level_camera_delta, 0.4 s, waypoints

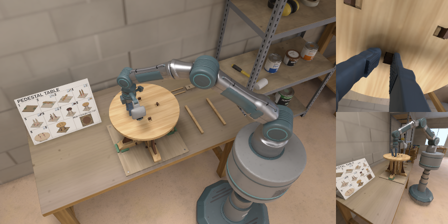R -164 1193 924, 2 100 -4, 43 -5 -90, 22. Base. Camera 2247, 2 79 62, 100 -2 0

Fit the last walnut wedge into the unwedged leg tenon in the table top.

R501490498500500500502 B500500500
